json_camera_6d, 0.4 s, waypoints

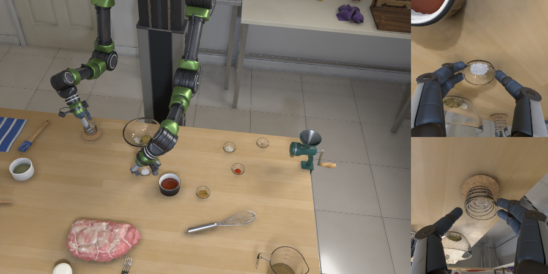R -528 -57 1840, 20 58 79, -39 -69 61, 62, tips 0 -40 145, 12 39 147, -12 40 147. L -258 141 1734, -17 48 86, -87 33 -36, 53, tips 0 36 146, 12 -34 147, -12 -35 147. Base. Camera 1412, 5 -67 -74
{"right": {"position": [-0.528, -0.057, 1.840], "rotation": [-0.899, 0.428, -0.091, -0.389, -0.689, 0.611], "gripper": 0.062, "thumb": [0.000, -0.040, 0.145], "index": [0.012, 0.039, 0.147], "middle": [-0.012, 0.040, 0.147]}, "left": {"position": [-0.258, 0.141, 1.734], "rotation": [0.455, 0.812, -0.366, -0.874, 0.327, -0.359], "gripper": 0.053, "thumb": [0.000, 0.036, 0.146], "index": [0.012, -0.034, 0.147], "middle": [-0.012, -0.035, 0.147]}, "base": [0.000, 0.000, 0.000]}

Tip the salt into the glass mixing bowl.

{"right": {"position": [-0.575, -0.106, 1.829], "rotation": [-0.944, 0.331, -0.005, -0.255, -0.719, 0.646], "gripper": 0.074, "thumb": [0.000, -0.046, 0.145], "index": [0.012, 0.045, 0.146], "middle": [-0.012, 0.046, 0.147]}, "left": {"position": [-0.256, 0.105, 1.708], "rotation": [0.458, 0.807, -0.372, -0.874, 0.333, -0.354], "gripper": 0.037, "thumb": [0.000, 0.026, 0.144], "index": [0.012, -0.027, 0.145], "middle": [-0.012, -0.027, 0.146]}, "base": [0.000, 0.000, 0.000]}
